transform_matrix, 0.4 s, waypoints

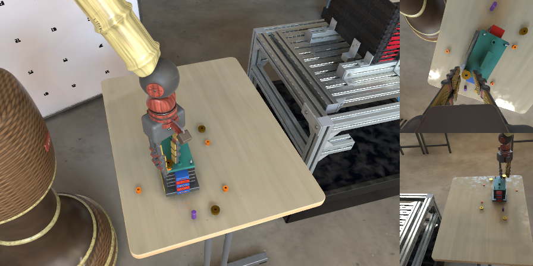R 541 -177 840, 0 0 -100, 87 49 0, 33. Camera 512 -713 1538, 14 66 -74, 98 -20 1
matrix: -0.493 0.870 0.002 0.541 0.870 0.493 0.002 -0.177 0.001 0.002 -1.000 0.840; gripper: 0.033

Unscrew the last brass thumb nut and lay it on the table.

matrix: 0.308 0.952 0.001 0.541 0.952 -0.308 0.001 -0.177 0.001 0.001 -1.000 0.842
